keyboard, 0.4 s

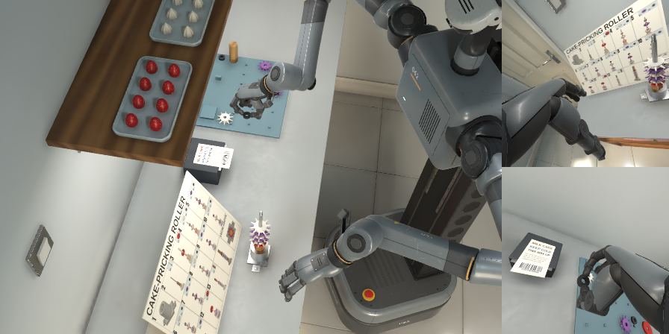R 3 1477 1185, -4 99 -12, -87 3 50, 9, tips 17 28 107, 25 62 109, 6 45 63, -13 42 57. L 151 1388 600, -1 100 -1, 96 1 28, 96, tips 17 13 122, 29 -106 123, 6 -107 125, -18 -107 121. Base. Camera 2437, 1 83 56, 100 -1 0

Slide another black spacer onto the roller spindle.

R> d11 r32 s92 q4 x9
